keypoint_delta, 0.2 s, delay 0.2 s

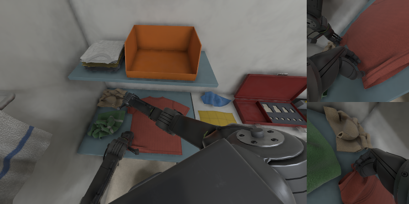R -191 682 498, 0 100 0, -45 0 89, 0, tips 12 45 99, 19 48 105, 3 49 105, -11 43 103, -23 44 92. L -132 670 231, -1 100 0, -8 0 -100, 25, tips 13 -20 105, 17 -58 105, 3 -58 105, -11 -59 102, -23 -61 92. Base. Head -26 52. Camera 1475, 0 78 62, 100 0 0

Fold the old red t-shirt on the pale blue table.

R500501500500501500500501500t507524482i497477488m501488494r500500500l500500500 L501501497500500489502501511t500504500i500495500m500495500r500496500l500496500
